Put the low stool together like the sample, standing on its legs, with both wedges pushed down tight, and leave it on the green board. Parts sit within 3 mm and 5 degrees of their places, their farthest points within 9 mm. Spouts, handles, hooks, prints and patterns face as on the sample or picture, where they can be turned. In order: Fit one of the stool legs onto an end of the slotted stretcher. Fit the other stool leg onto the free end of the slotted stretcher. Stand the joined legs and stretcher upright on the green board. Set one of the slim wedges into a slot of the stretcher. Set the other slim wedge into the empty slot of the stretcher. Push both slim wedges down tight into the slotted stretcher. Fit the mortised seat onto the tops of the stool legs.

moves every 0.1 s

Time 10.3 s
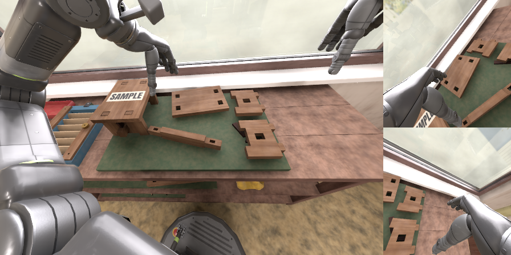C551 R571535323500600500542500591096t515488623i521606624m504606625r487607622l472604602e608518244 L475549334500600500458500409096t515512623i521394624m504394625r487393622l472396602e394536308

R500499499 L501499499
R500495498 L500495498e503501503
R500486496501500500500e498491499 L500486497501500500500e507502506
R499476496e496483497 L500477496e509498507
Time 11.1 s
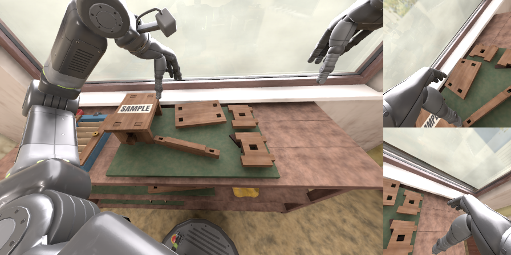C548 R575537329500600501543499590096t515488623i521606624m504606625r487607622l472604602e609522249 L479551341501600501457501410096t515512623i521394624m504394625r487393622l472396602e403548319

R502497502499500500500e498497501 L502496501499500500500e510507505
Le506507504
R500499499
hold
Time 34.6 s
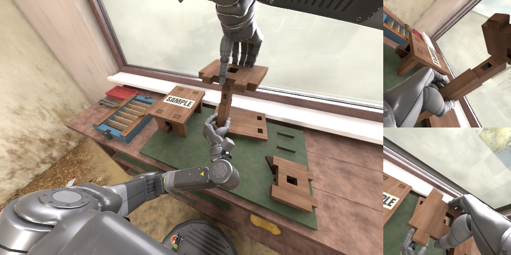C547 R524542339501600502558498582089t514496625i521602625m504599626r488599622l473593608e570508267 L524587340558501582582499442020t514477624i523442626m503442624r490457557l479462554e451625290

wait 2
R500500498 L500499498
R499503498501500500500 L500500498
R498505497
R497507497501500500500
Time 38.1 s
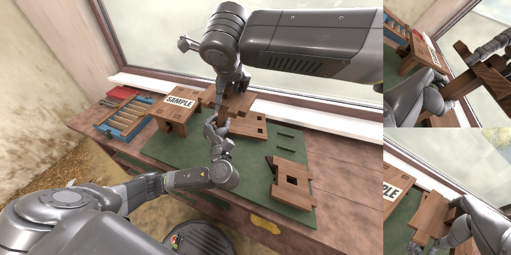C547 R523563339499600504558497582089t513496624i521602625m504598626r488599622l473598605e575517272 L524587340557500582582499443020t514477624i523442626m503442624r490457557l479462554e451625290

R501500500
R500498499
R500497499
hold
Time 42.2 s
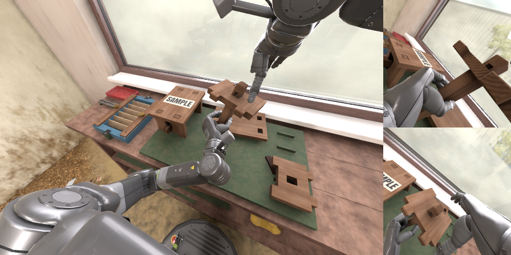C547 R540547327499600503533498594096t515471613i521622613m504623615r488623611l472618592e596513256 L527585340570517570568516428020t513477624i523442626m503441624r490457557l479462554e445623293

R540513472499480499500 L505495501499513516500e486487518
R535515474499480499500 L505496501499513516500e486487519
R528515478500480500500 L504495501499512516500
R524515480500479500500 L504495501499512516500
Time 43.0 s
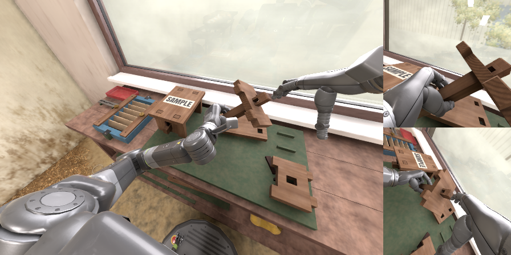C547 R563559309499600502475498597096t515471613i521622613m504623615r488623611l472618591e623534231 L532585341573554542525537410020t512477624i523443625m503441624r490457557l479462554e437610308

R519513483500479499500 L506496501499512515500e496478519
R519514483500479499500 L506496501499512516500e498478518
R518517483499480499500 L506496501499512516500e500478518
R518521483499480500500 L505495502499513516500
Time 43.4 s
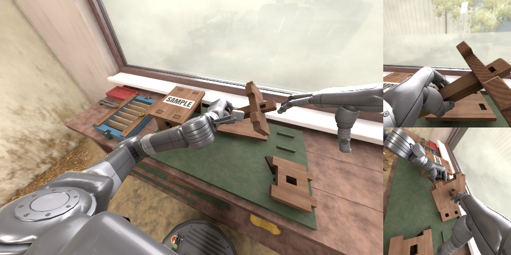C547 R570565304499600501451498587096t515471613i521622613m504623615r488623611l472618591e627542222 L534585341566568531503539408020t512477624i523443625m503441624r490457556l479462554e436601316

R515531483500480500500 L506496501499513515500
R514540483500479499500 L506495501499512515500
R512547482500479499500 L506496501499512516500
R512550482500479499500e503520483 L507496501499513516500
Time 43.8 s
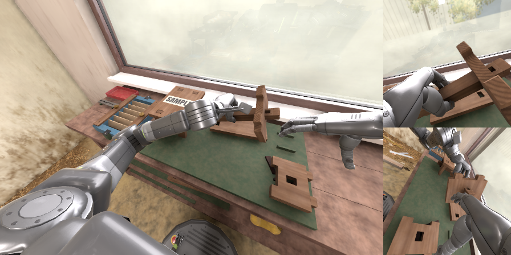C547 R577581296499600500426499567096t515471613i521622613m504623615r488623611l472618591e630551214 L537584342551584518475535409020t512477624i523443625m503441624r490457556l479462554e438592322

R510548483500480500500e502517485 L507496501498513515500l500501500
R509545484499481499500 L506496501498512515500
R507534487500486499500 L504496500499509511500
R504523491500491499500 L503497499500506507500
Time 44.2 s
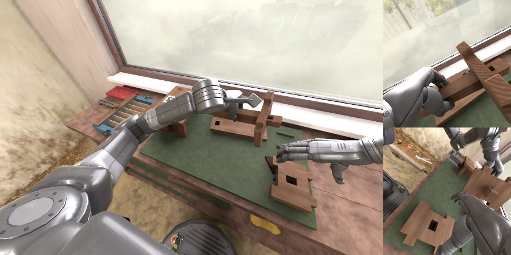C547 R581600290500600500411500546096t515471613i521622613m504623615r488623611l472618591e630558209 L539584342535593509454525415020t513477624i523443626m503442624r490457556l479463554e442584326

R501509496500496500500 L500497500500503503500
R499502498
hold
hold
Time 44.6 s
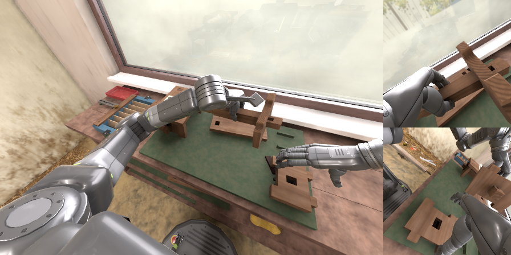C547 R582602289500600500410500543096t515471613i521622613m504623615r488623611l472618591e630559208 L539584342532594509451524416020t513477624i523443626m503442624r490457556l479463554e443583327

L499498499499500499500
hold
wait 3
R498498501 L498498500
hold
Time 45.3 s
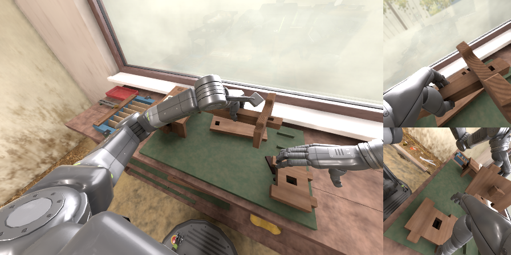C547 R582602289500600500410500543096t515471613i521622613m504623615r488623611l472618591e630559209 L539584342532594508451524416020t513477624i523443626m503442624r490457556l479463554e443583327

R498499500
hold
hold
hold
R498510500t500502502i500496503m500495504r500494504l500495505
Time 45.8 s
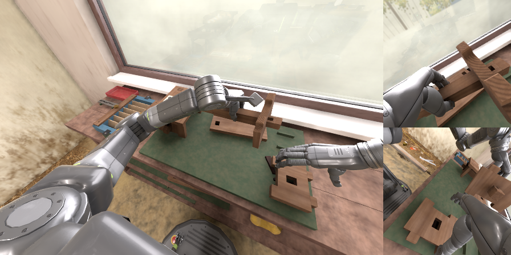C547 R581602289500600500410500543096t515471613i521622613m504623615r488623611l472618591e630559209 L539584342532594508451524416020t513477624i523443626m503442624r490457556l479463554e443583326

R497522500
R497532499i500496503m500495503r500494504l500495505
R498533499t500502501i500496503m500495503r500495503l500495504
R499527499t500503502i500496503m500495503r500495503l500495504
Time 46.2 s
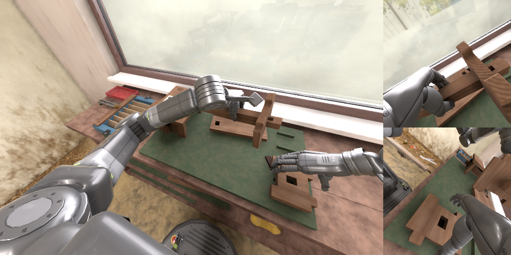C547 R581614289500600500410500543096t515474615i521617617m504617619r488616616l472612597e629563209 L539584342532594508451524416020t513477624i523443626m503442624r490457556l479463554e443583326

R499517499t500504502i500496503m500495503r500496503l500496503 L498497499
R499507499t500504503i500495503m500495503r500496503l500494504
Rt500505503i500495503m500496503r500496503l500493504
R499499500i500495503m500496502r500494503
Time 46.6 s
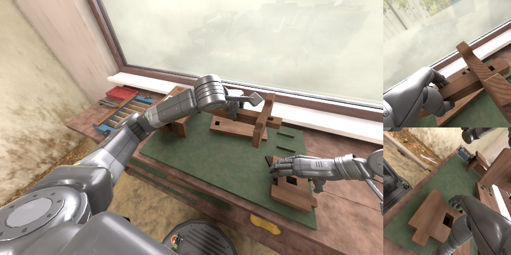C547 R581619289500600500410500543096t515479618i521612621m504610623r488611620l472604602e629565209 L539584342532594508451524416020t513477624i523443626m503442624r490457556l479463554e443583326

Rt500504502i500495503m500495502r500494502l500498501e500496502
Rt500506503i500495502m500495501r500494501l500501500
Ri500494502m500496501r500495500
Rt501505503m500496501r500495500
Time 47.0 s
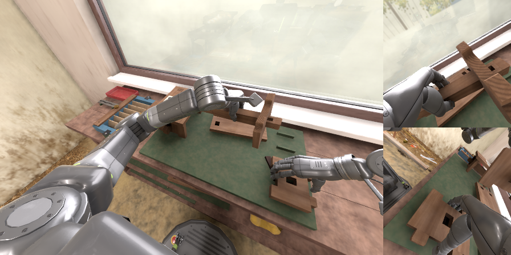C547 R581619289500600500410500543096t514485622i521605624m504605625r488603622l472603603e629564209 L539584342532594508451524416020t513477624i523443626m503442624r490457556l479463554e443583326

Rt501505502i500499501m500494500r500495500l500498501
Ri500496501m500495500r500495500l500497502
Rt500505502i500492501m500495500r500495500
Rt500505501i500494500m500495500r499500500l500499500
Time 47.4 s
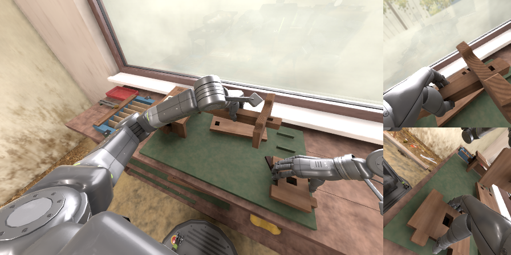C547 R581619289500600500410500543095t516489623i521600626m504599625r488598621l472600604e629564209 L539584342532594508451524416020t513477624i523443626m503442624r490457556l479463554e442583326

Rt499502501i500501500m500495500r500501500l500496502
Rt499509502i500497501m500498500r500498500l500495502
Rt500525504i500487502m500494500r500497501
Rt501541503i500479502m500490500r500494501
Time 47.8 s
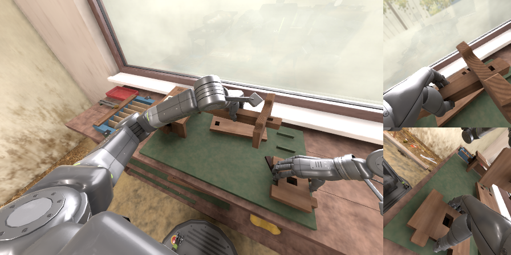C547 R581619289500600500410500543091t515492624i521598626m504598625r487598621l472594607e629564209 L539584342532594508451524416020t513477624i523443626m503442624r490457556l479463554e442583326

R499498499500499499500t501544501i500478501m500487500r500494501
Ri499476501m500486500l500499501
Rm500485500
Rl500498501
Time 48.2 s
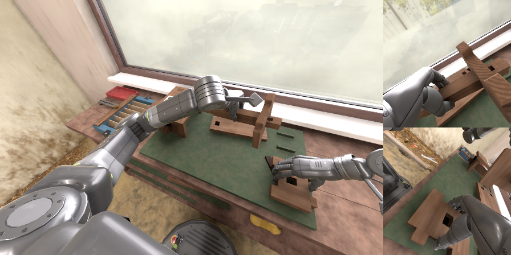C547 R581619289500600500409500542088t516495625i520598625m504598625r487598622l472594607e629564209 L539584342532594508451524416020t513477624i523443626m503442624r490457556l479463554e442583326

Ri500476501
hold
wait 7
R499494500 L499498498502501501500
R499488500500501500500 L500498496505502503500
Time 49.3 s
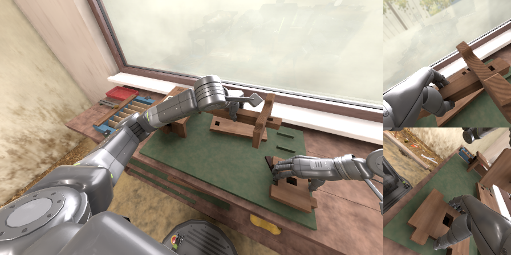C547 R581619289500600500409500542088t516495625i520598625m504598625r487598622l472592608e629564209 L539584342531595509451524416020t513477624i523443626m503442624r490457556l479463554e443583326

R498476500500502500500 L502497493509503505500
R498467501500504500500 L504497491512504507500
R497460502500507500500 L505498490514506508500
R497457504500511500500 L504499489515506509500
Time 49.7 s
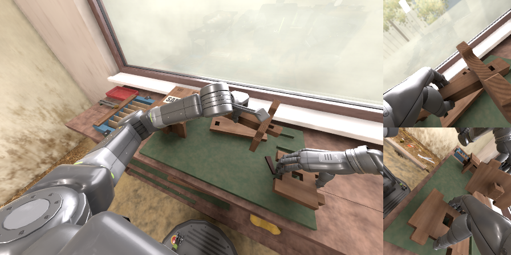C547 R581607290500600500412500547088t516495625i520598625m504598625r487598622l472592608e630560209 L541584340523595523443532424020t513477624i523443626m503442624r490457556l479463554e446581327

R496455504500512500500 L504498489516506509500
R496455505500513500500 L504498489516506510500e511489504
R496455505500513500500e500482502 L504499489516506510500e511488504
R496455505500514500500 L504499489515506510500
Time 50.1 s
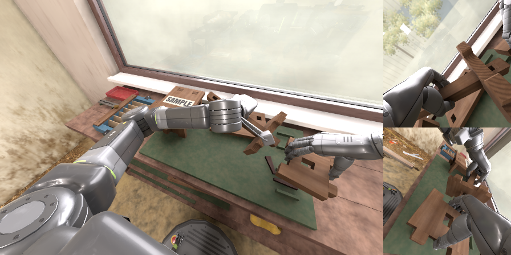C547 R580590292500600500422500562088t516495625i520598625m504598625r487598622l472592608e630554209 L542585337512589543432539438020t513477624i523443626m503442624r490457556l479463554e450577329

R496456505500514500500 L504499489515506509500
R496456505500513500500 L504499489515507509500
R496456505500513500500 L503500490515506509500
R496455505500513500500 L503500490516506510500
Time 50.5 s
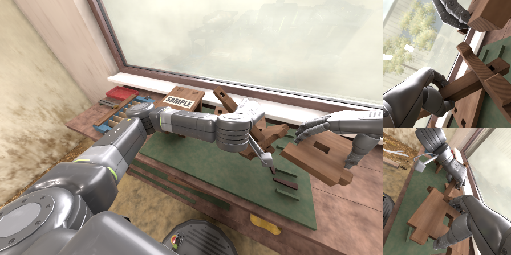C547 R579572294500600500435500576088t516495625i520598625m504598625r487598622l472592608e629547212 L544585333505579561422541453020t513477624i523443626m503442624r490457556l479463554e454574329

R496456504500513500500e497478508 L503500489516506510500
R496456504501513499500 L503500489515506509500
R495455504500513499500 L503500489515506509500
R495455505500513500500 L503501490515506510500
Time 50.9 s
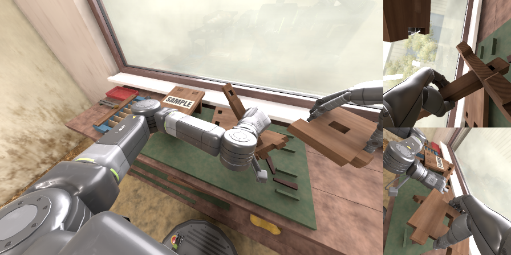C547 R578555296500600500450500587088t516495625i520598625m504598625r487598622l472592608e628539216 L546585330501564577413538470020t513477624i523443626m503442624r490457556l479463554e459571330

R495456506500513500500 L503500491516506510500e511488501
R495459506500514500500 L503501490516506510500
R489466510500514500500 L503500490515506509500
R483474515500513500500 L503501490515506509500
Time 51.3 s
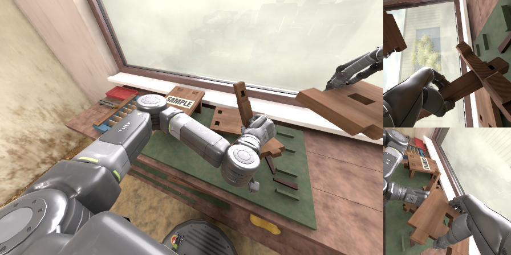C547 R575539299499600500468500595088t516495625i520598625m504598625r487598622l472592608e624529222 L548585327500544590406530486020t514477624i523443626m503442624r490457556l479463554e463567330

R476485521500513499500e485478523 L502501491515506510500
R470494526500513499500e482478526 L502501491515506510500
R466498527501513499500 L503500491516506510500
R464498526501513500500 L502501491516506510500
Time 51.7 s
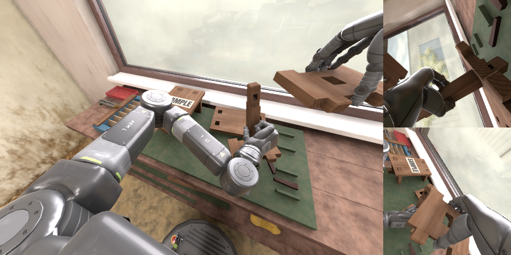C547 R565535309500600499486501599088t516495625i520598625m504598625r487598622l472592608e617520233 L549585323504523597402518499020t514477624i523443626m503442624r490457556l479463554e468564329

R464499523501513500500 L502503492514506509500e508490499
R464500521500513500500 L502504493513505508500
R470505517500511500500 L501507495509504506500
R478510512501508500500 L500510497505502503500e500511499
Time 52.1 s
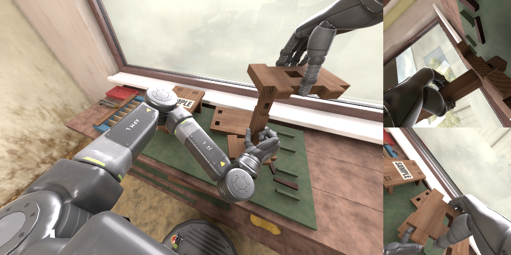C547 R551537318500600499504501600088t516495625i520598625m504598625r487598622l472592608e607514244 L551587321509506599401506509020t515477624i523442626m503442624r490457556l479463554e471561328

R489512506 L499510498e496516499
R495510502 L499507499e495515499
R499505499500500500500 Le497507499
hold
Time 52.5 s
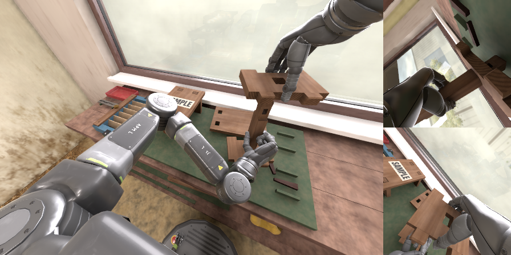C547 R549541320500600500507500600088t516495625i520598625m504598625r487598622l472592608e606515247 L551590321510504599401505509020t515477624i523442626m503442624r490457556l479463554e470567328

L499499499
hold
hold
R497500499500500499500 L499500499
R495502499500500497500
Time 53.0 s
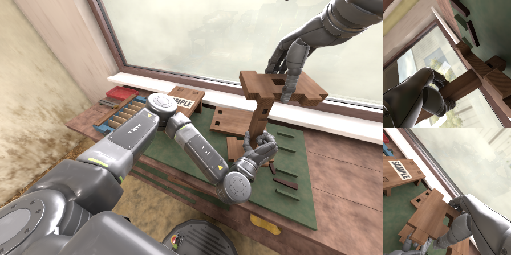C547 R549542320500600500508500600088t516495625i520598625m504598625r487598622l472592608e606515247 L551590321510504599401505509020t515477624i523442626m503442624r490457556l479463554e470567328

R492504498500501496500 L499500499
R491505498500501495500 L499500499
R491507498500501495500
R492508498500501496500
